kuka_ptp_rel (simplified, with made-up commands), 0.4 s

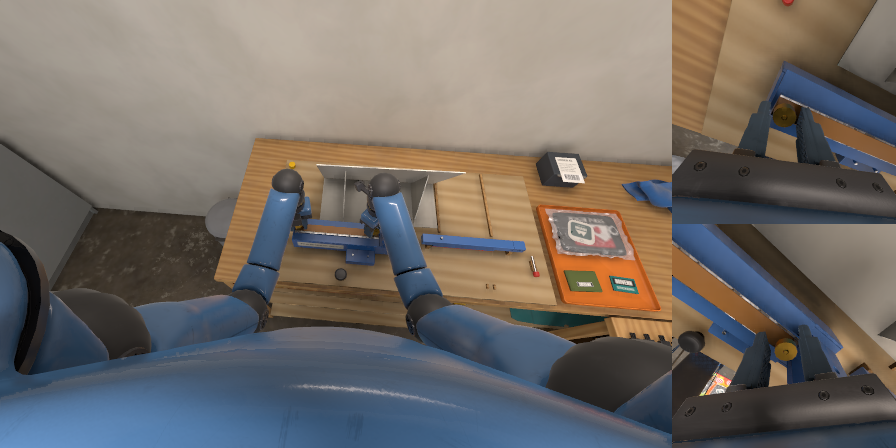R joints -18 15 83 0 -98 147, 506 -77 909, 0 0 -100, 78 -63 0, 35. L joints -7 10 89 0 -99 -158, 497 162 908, 0 0 -100, 25 -97 0, 32. Torso joints 805. Base. Camera 94 6 1711, 46 4 -89, 9 -100 0

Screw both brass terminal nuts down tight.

R: PTP_REL {A1 0.19, A2 0.12, A3 -0.31, A4 0.10, A5 0.15, A6 2.45}
R: GRIP(39.5)
